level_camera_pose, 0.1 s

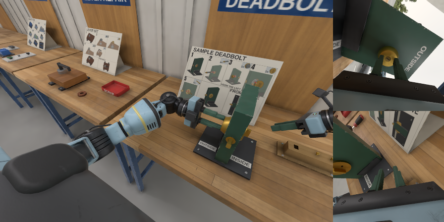R 409 378 349, -51 72 46, 81 23 54, 26. L 188 349 346, 85 0 -53, 12 -97 19, 28. Base. Camera 490, 0 65 76, 100 0 0
R602594337449572546581523554026 L547587336585500447512403519028 B500500500

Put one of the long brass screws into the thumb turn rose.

R611597340463582543591525532026
